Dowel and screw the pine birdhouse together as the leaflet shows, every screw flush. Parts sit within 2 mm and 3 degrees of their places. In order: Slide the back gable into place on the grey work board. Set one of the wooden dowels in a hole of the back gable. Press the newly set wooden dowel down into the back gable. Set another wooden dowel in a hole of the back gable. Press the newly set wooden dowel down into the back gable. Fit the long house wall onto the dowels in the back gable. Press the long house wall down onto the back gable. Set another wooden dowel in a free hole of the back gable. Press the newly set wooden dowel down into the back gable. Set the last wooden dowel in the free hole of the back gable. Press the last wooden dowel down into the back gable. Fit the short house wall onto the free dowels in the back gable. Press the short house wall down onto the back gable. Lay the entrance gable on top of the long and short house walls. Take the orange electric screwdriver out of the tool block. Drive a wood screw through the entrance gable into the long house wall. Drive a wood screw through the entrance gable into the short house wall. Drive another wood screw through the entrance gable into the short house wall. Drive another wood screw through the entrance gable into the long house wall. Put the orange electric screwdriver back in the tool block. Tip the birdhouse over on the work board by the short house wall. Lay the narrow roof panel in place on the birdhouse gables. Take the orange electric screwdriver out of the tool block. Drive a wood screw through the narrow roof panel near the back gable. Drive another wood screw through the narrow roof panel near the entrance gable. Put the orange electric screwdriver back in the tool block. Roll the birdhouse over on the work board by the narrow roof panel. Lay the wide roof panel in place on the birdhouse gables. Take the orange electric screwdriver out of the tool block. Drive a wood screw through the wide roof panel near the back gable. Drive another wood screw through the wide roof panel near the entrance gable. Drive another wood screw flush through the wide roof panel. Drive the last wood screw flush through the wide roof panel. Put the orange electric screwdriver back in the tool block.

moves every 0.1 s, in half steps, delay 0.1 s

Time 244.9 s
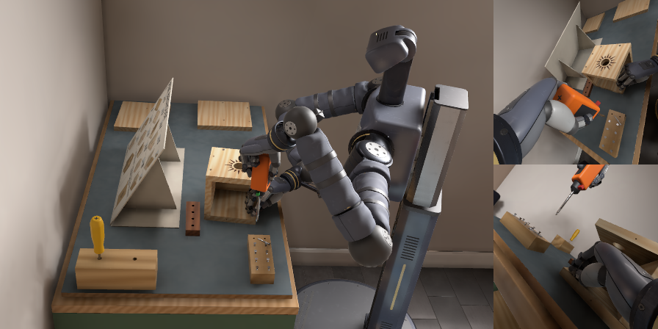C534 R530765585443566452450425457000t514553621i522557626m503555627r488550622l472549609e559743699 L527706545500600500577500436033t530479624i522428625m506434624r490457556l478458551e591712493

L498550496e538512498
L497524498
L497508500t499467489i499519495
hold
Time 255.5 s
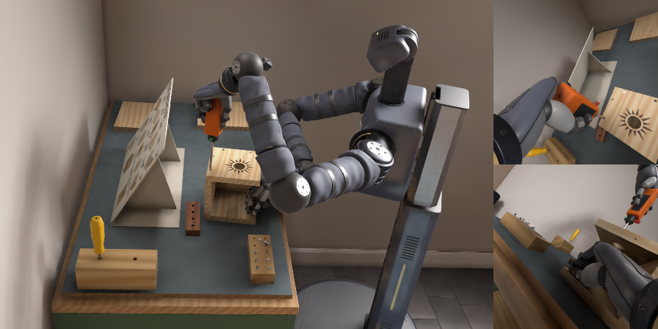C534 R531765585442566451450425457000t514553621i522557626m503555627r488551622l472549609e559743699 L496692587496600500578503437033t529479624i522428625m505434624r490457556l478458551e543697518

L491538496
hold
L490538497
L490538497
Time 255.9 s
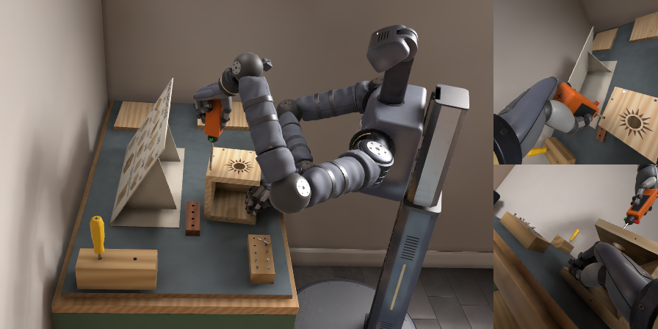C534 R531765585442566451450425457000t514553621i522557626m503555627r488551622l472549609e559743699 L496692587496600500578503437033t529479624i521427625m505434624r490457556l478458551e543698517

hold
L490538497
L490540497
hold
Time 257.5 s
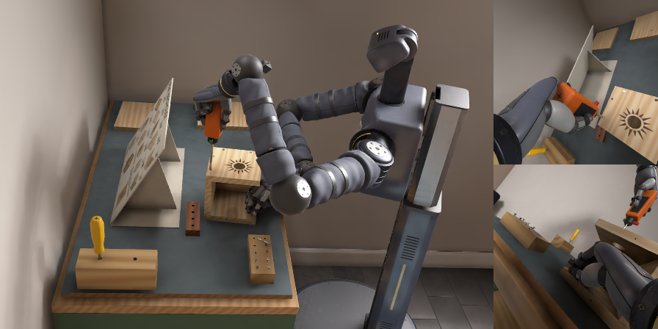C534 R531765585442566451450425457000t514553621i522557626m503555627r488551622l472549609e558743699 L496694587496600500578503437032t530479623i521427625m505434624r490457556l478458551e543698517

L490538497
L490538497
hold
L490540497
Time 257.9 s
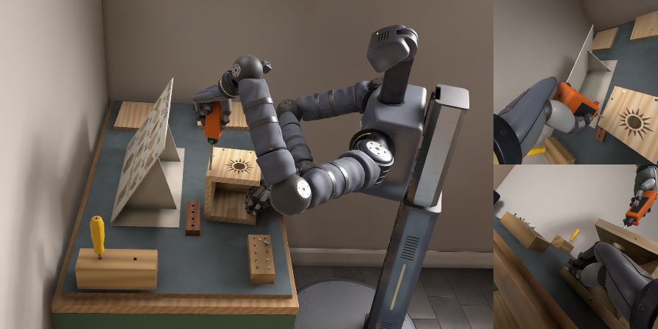C534 R531765585442566451450425457000t514553621i522557626m503555627r488551622l472549609e558743699 L496694587496600500578503438032t530479623i521427625m505434624r490457556l478458551e543698517

hold
hold
hold
L491538496
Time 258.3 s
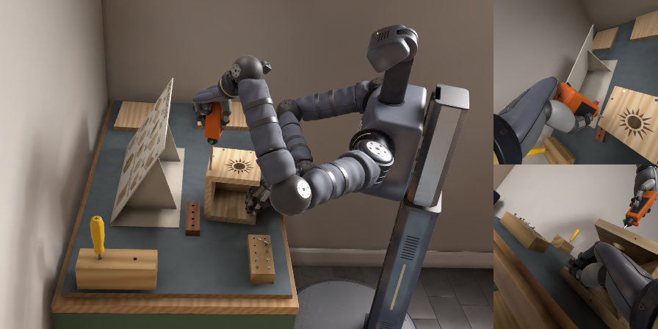C534 R531765585442566451450425457000t514553621i522557626m503555627r488551622l472549609e558743699 L496694587496600500578503438032t532478623i521427625m505435623r490457556l478458551e543699517

hold
L492540497
hold
hold
L490540497
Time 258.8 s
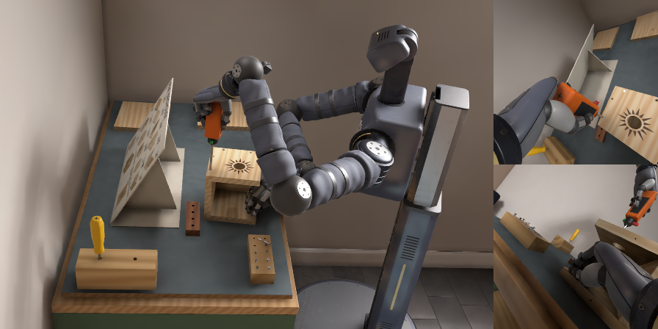C534 R531765585442566451450425457000t514553621i522557626m503555627r488551622l472549609e558743699 L496694587496600500578503438032t532478623i521427625m505435623r490457556l478458551e544699516

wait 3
L492522497
L494502498
L496480499
L498460499
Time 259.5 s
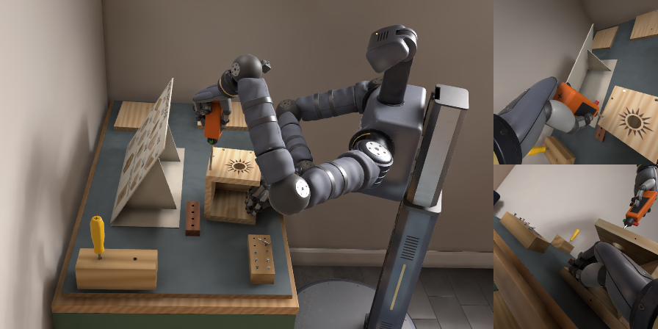C534 R530765585443566451450425457000t514553621i522557626m503555627r488551622l472549609e558743699 L496694587497600499578502437033t530479623i521427625m505434624r490457556l478458551e543698518

L501448498t497466489m500515494
L498450499
L497470498t501466488m500516493
R497518498
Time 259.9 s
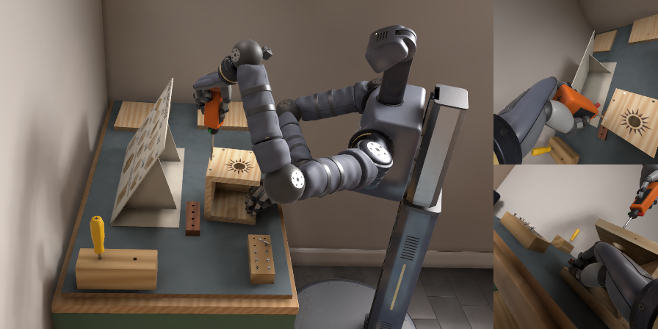C534 R530765585443566451450425457000t514552621i522557626m503555627r488550622l472549609e558743699 L496684587498600499577501436035t523480624i523428625m505431625r490457556l478458551e540693522

R497520498 Lt502466488
hold
L500502497
L512510484t500466488
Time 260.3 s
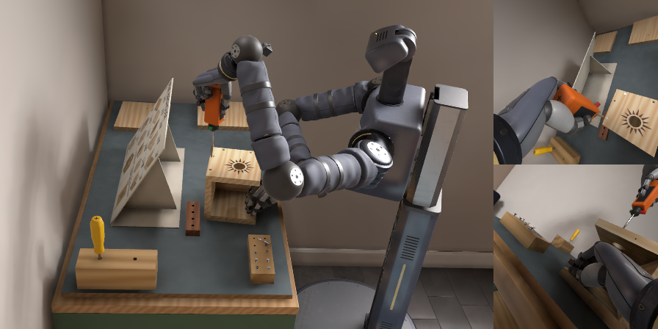C534 R530765585443566451450425457000t514552621i522557626m503555627r488550622l472549609e558743699 L496683586498600499577501436034t527479624i523428625m506432624r490457556l478458551e540692522

L527522466
L545534444
L558542431501500498500t500466489
L564546425502500497500
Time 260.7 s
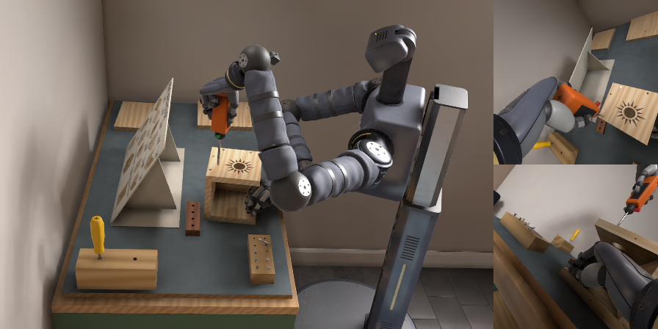C534 R530765585443566451450425457000t514552621i522557626m503555627r488550622l472549609e558743699 L504688578498600499577501436033t529479624i523428625m506433624r490457556l478458551e550699511

L568548423
L568548423
L568550423502500497500
L568550423
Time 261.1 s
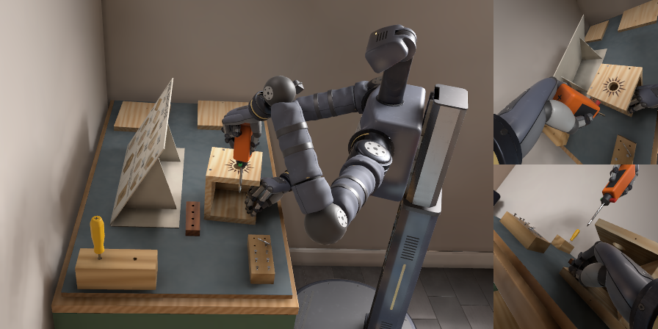C534 R530765585443566451450425457000t514552621i522557626m503555627r488550622l472549609e558743699 L518698563499600500577501436033t531479624i522427625m506434624r490457556l478458551e567705500

Re503506500 L565548424e631534469
L555550434e615536484
L544552450e601534494
L523550472e572522500
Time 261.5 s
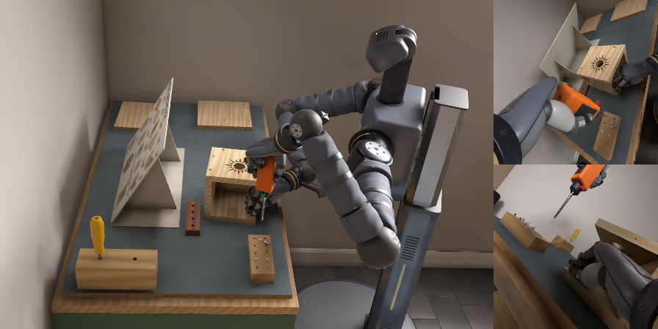C534 R530765585443566451450425457000t514552621i522557626m503555627r488550622l472549609e559743699 L532709548499600501577501436033t531479624i522427625m506434624r490457556l478458551e596713492

L504542491t498467489e538512503
L497526498
L496508499501500498500
hold
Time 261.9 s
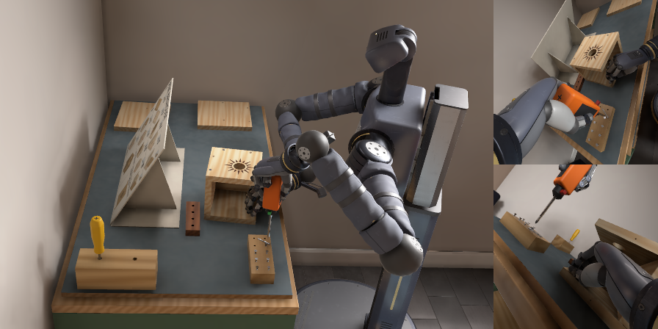C534 R530765585443566451450425457000t514552621i522557626m503555627r488550622l472549609e559743699 L536718544500600501577501436033t532479624i522427625m506434624r490457556l478458551e607716493

hold
L498500496499500502500
L497500493498500503500
L496500495498500503500
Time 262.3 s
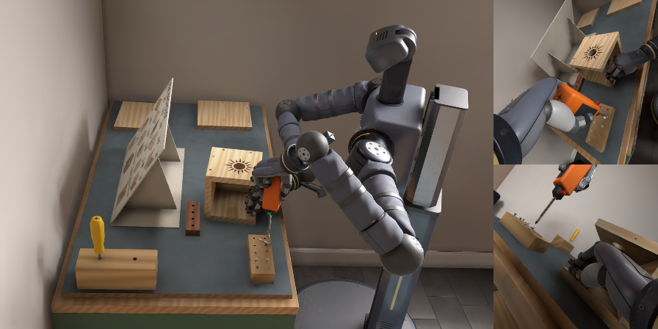C534 R530765585443566451450425457000t514552621i522557626m503555627r488550622l472549609e559743699 L536718544499600501577501436033t532479624i522427625m506434624r490457556l478458551e607716493

hold
hold
Lt499467489i498520495
L497504498
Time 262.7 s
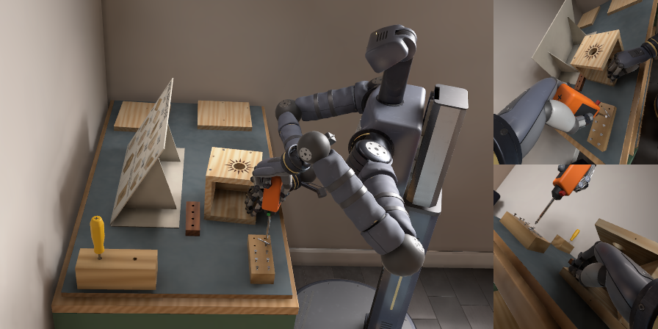C534 R530765585443566451450425457000t514552621i522557626m503555627r488550622l472549609e559743699 L536718543498600499577501436033t532479624i522427625m506434624r490457556l478458551e608717493

L497508498
L497512498
L497514498
L498512499
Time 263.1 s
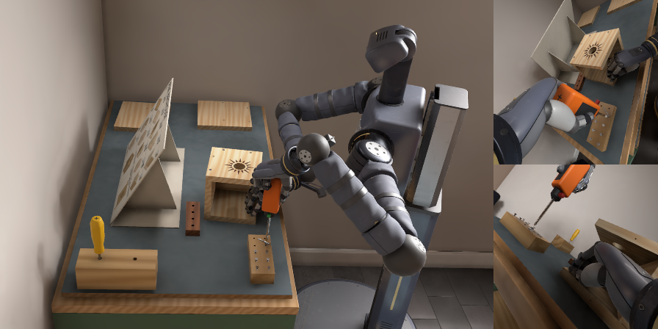C534 R530765585443566451450425457000t514553621i522557626m503555627r488550622l472549609e559743699 L535720543498600499577501436032t534478623i521428625m506435624r490457556l478458551e609717493

L497508500t496468489
L498508499
L497508498
L497508498
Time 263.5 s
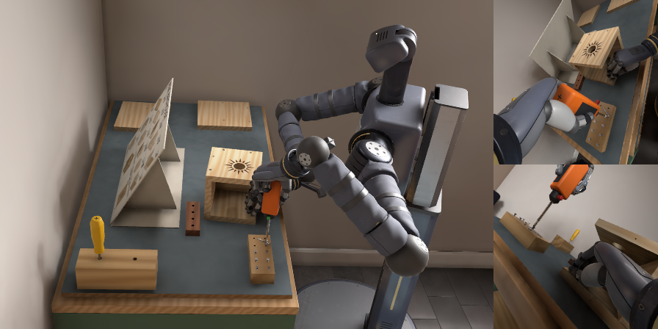C534 R530765585443566451450425457000t514553621i522557626m503555627r488550622l472549609e559743699 L536721543497600500577502436031t534478623i521428625m506435624r490457556l478458551e610717493

hold
hold
hold
Lt495468490i500519495m500512495
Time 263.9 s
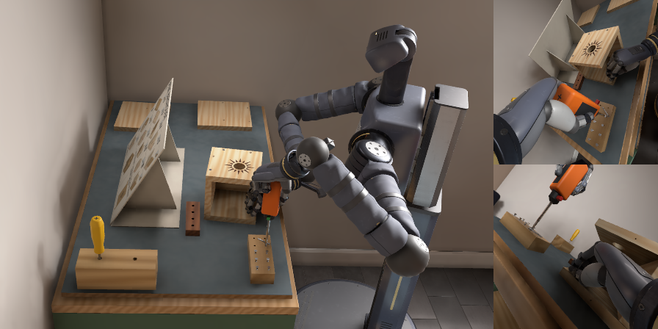C534 R530765585443566451450425457000t514553621i522557626m503555627r488550622l472549609e559743699 L535721543498600500577502436031t534478623i521428625m506435624r490457556l478458551e610717493

L497506498
hold
L498508499
hold
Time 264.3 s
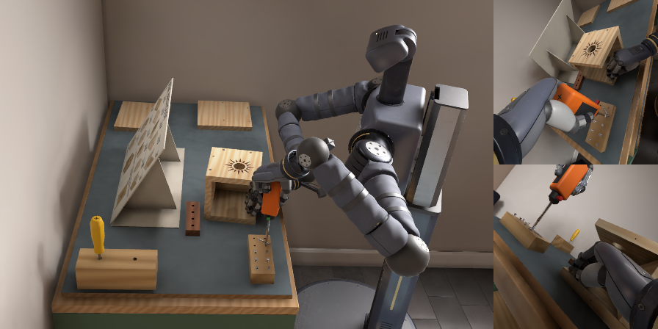C534 R530765585443566451450425457000t514553621i522557626m503555627r488550622l472549609e559743699 L535721543497600500577502436032t534478623i521428625m506435624r490457556l478458551e610717493

hold
hold
L497504498
L497490498t494468490
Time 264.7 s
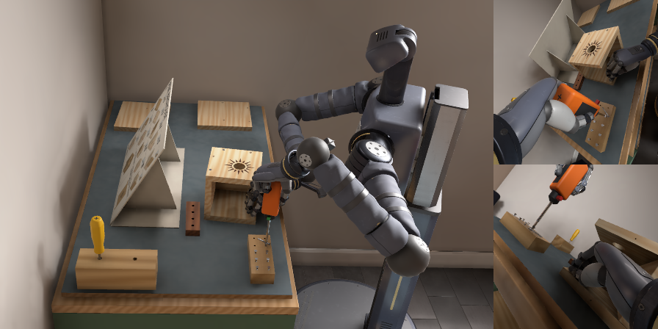C534 R530765585443566451450425457000t514553621i522557626m503555627r488550622l472549609e559743699 L536722543497600500577502436032t534478623i521428625m506435624r490457556l478458551e610717493

L497474498
L497458498
R497518498 L497450498
L497454500
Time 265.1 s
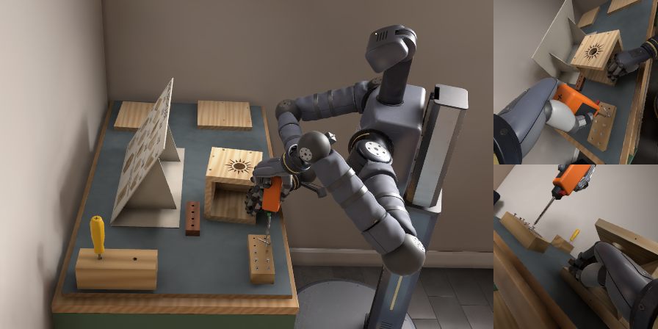C534 R530765585443566451450425457000t514553621i522557626m503555627r488550622l472549609e559743699 L536716543498600499577501436032t533478624i521428625m506434624r490457556l478458551e607716493

L497464500
L497480498
hold
L498498499
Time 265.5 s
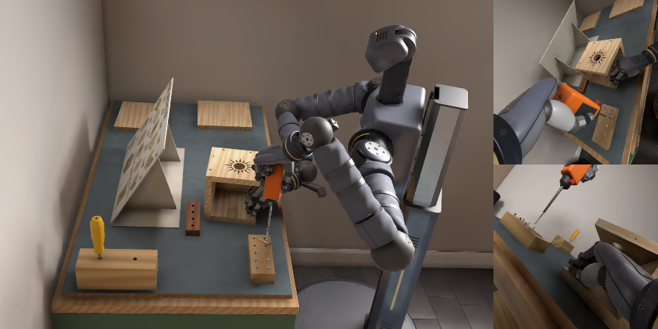C534 R530765585443566451450425457000t514552621i522557626m503555627r488550622l472549609e559743699 L536709543498600499577501436032t533478624i521428625m506434624r490457556l478458551e601714492

hold
L497496500
L493476503
L491452506
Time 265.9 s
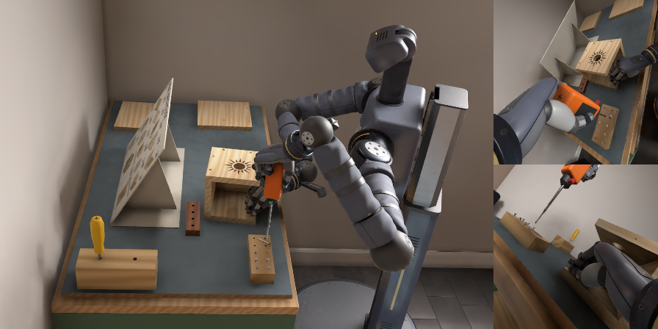C534 R530765585443566451450425457000t514552621i522557626m503555627r488550622l472549609e559743699 L536708543498600499577501436032t533478624i521428625m506434624r490457556l478458551e600714492

L488426513
L484410518
L481420523
L480438528
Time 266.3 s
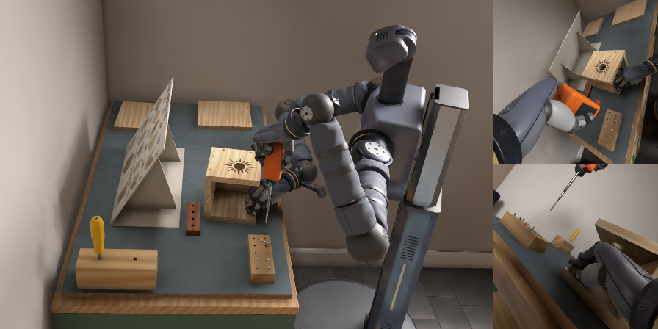C534 R530765585443566452450425457000t514552621i522557626m503555627r488550622l472549609e559743699 L534693546497600500577502436032t533478624i521428625m506434624r490457556l478458551e583708494

L480446528e422468533
L472450539e437456533
L456454564499500502500e432448542
L442464587
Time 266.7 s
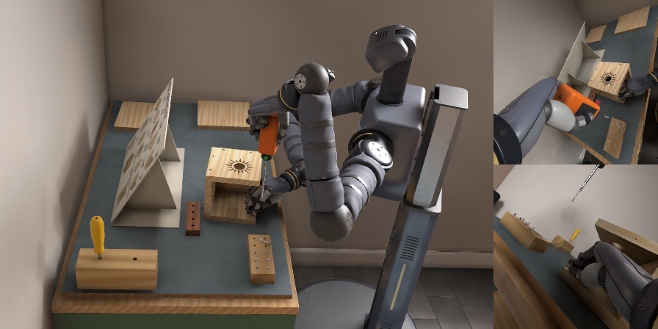C534 R530765585443566452450425457000t514552621i522557626m503555627r488550622l472549609e559743699 L528679555498600499577502436032t533478624i521428625m506434624r490457556l478458551e560697504

L437482598e439456550
L435496596e450462548
L438498593499500502500e450468552
L438500596e447472560
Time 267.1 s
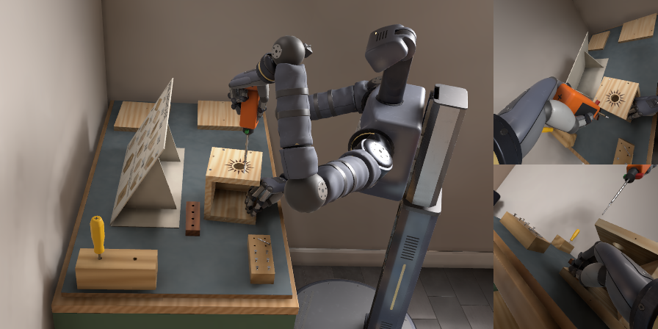C534 R530765585443566451450425457000t514552621i522557626m503555627r488550622l472549609e559743699 L516675574497600498577501436032t533478624i521428625m506434624r490457556l478458551e550690513

L436502599e449474564
L438504593500500503500e456476564
L443506585
L457514563t494468489i500519495m499513494
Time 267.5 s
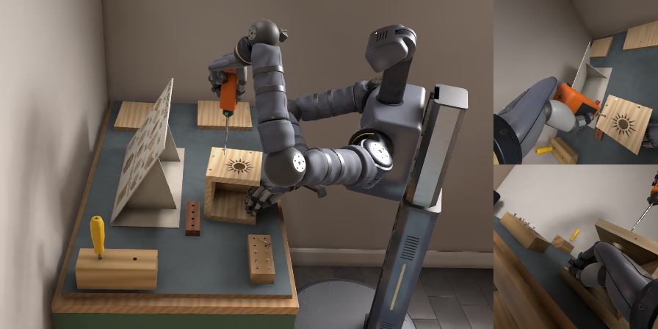C534 R530765585443566451450425457000t514552621i522557626m503555627r488550622l472549609e559743699 L503675596497600497577501436032t533478624i521428625m506434624r490457556l478458551e539684527

L474532528500500500500
L490534503
R497518498 L496518495502500501500
hold
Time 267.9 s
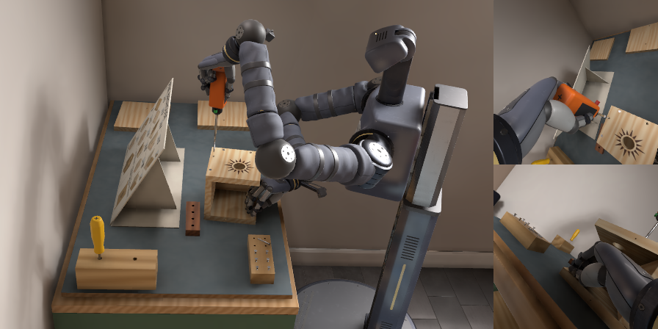C534 R530765585443566451450425457000t514552621i522557626m503555627r488550622l472549609e558743699 L497681605496600497577501436032t532478624i521427625m505434624r490457556l478458551e535685532

hold
L503498500
L504500501
L503506500
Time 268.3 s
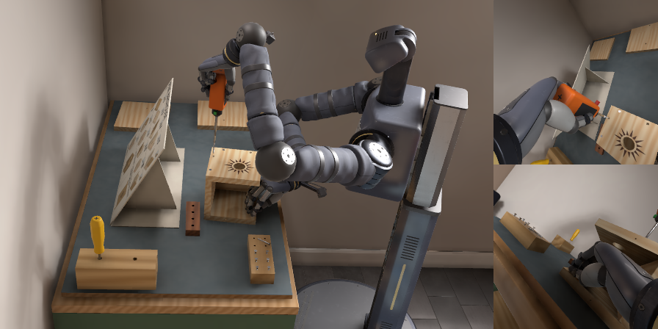C534 R530765585443566451450425457000t514552621i522557626m503555627r488550622l472549609e558743699 L498681605496600497577501436032t532478624i521427625m505435624r490457556l478458551e535686532

L498512499
L497514498
L497516498
L498518499
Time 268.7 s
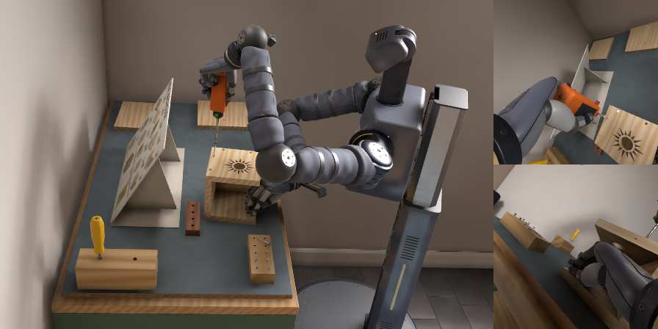C534 R530765585443566451450425457000t514552621i522557626m503555627r488550622l472549609e558743699 L498684605496600497577501436032t532478624i521427625m505435624r490457556l478458551e535687531

L497520498
L495528496
L492528497
hold
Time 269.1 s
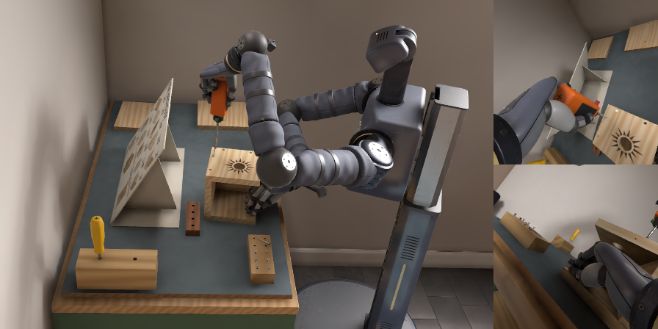C534 R530765585443566451450425457000t514552621i522557626m503555627r488550622l472549609e558743699 L498687605495600498577502436032t532478623i521427625m505435624r490457556l478458551e535689529

hold
hold
hold
L497506498
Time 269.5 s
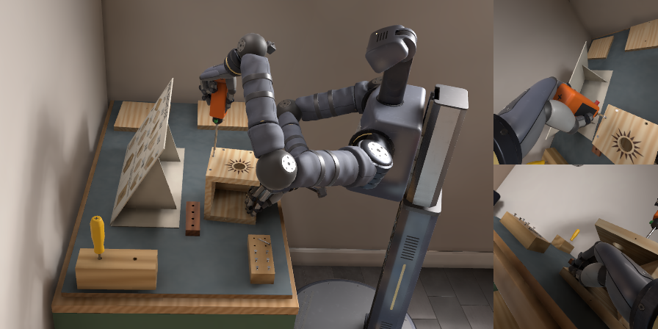C534 R530765585443566451450425457000t514552621i522557626m503555627r488550622l472549609e558743699 L498688605495600497577502436032t532478624i521427625m505435624r490457556l478458551e535690529

L497508498
L497514498
L497516498
L497522498
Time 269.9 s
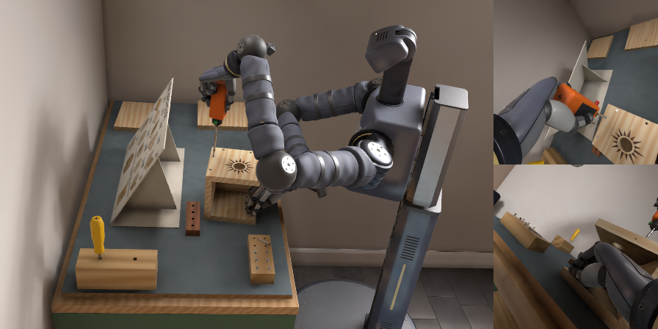C534 R530765585443566451450425457000t514552621i522557626m503555627r488550622l472549609e558743699 L498689605495600497577502436032t532478624i521427625m504435624r490457556l478458551e536690529

L494528498
R497520498 L492530497t488468490i501520495m501511496
L492532497
L491534499
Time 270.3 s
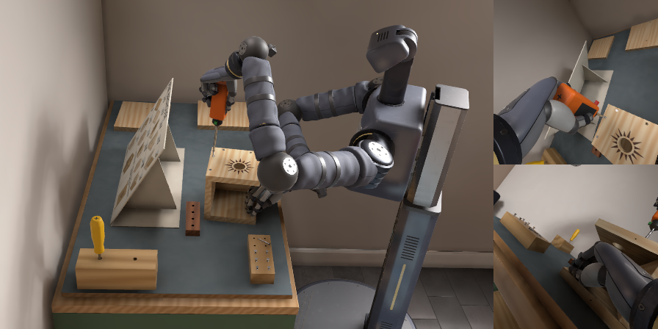C534 R530765585442566451450425457000t514553621i522557626m503555627r488551622l472549609e559743699 L499689605494600498577504436032t531478624i521427625m504434624r490457556l478458551e536691528

L490536497
L489536495
L489536495
hold
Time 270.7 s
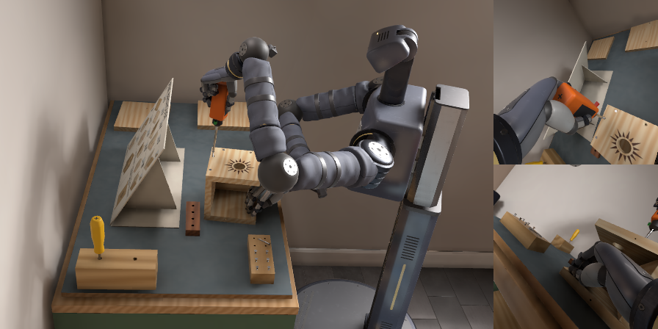C534 R531765585442566451450425457000t514553621i522557626m503556627r488551622l472549609e559743699 L499690605494600499577504436033t528479624i523428625m505433624r490457556l478458551e536691528

L489536495
L489538495
hold
hold
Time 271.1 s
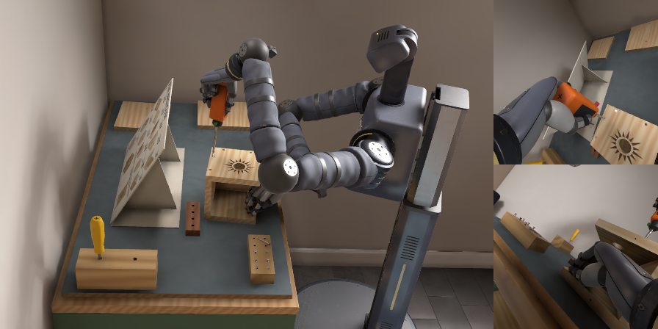C534 R531765585442566451450425457000t514553621i522557626m503556627r488551622l472549609e559743699 L499690605494600499577504437033t528479624i522428625m505433624r490457556l478458551e536692527

hold
L490536497
L490536497
L488536496
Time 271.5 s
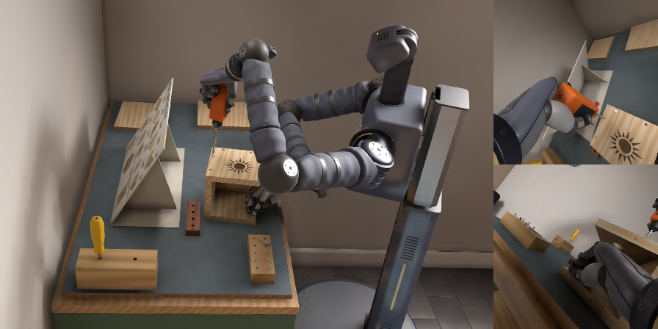C534 R531765585442566451450425457000t514553621i522557626m503556627r488551622l472549609e559743699 L499691605494600499577504437033t528479624i522428625m505433624r490457556l478458551e536692527

L489538495
hold
hold
hold
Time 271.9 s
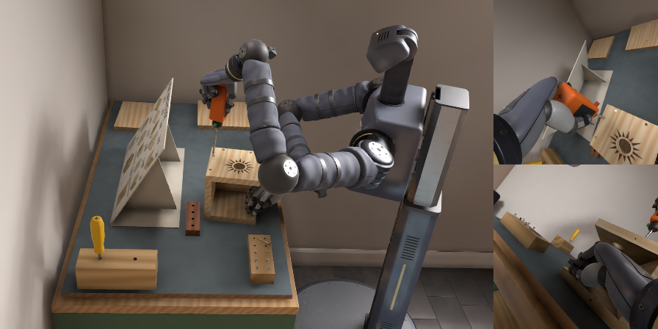C534 R531765585442566451450425457000t514553621i522557626m503556627r488551622l472549609e559743699 L499691605494600499577504437033t528479624i522427625m505433624r490457556l478458551e536692527

L490538497
hold
hold
L489538495
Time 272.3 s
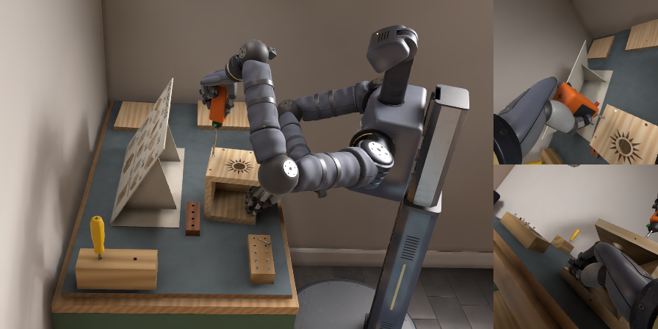C534 R531765585442566451450425457000t514553621i522557626m503556627r488551622l472549609e559743699 L499691605494600499577504437033t528479624i522427625m505433624r490457556l478458551e536692527

hold
hold
L490538497
hold
